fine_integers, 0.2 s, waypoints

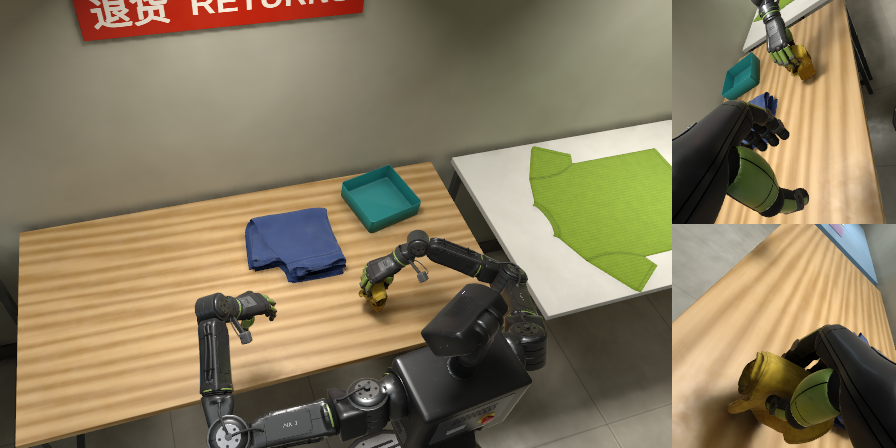R 462 -28 110, 0 4 -100, 10 99 4, 22, tips 15 28 125, 21 66 126, 4 66 126, -13 60 122, -28 62 109. L 385 374 262, 3 -8 -100, -34 93 -9, 59, tips 15 -10 125, 21 -84 125, 4 -84 125, -13 -85 121, -28 -87 110. Base. Camera -410 591 1673, 57 -30 -77, -38 -92 8
46214,-2755,11029,1571,31347,702,2241,1531,2835,12494,2113,6573,12566,422,6580,12573,-1250,6028,12160,-2787,6228,10923,38459,37438,26188,-5482,30737,-1316,5940,1484,-971,12465,2128,-8397,12548,402,-8424,12542,-1266,-8494,12135,-2773,-8673,10966,0,0,0

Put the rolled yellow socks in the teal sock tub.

46506,-2910,12025,1845,31338,685,1875,1536,3092,12439,2110,6452,12531,421,6537,12568,-1246,5988,12143,-2705,6148,10922,38468,37426,26191,-5509,30726,-1326,5948,1463,-949,12463,2123,-8344,12548,407,-8365,12545,-1262,-8512,12136,-2769,-8620,10967,1,0,0
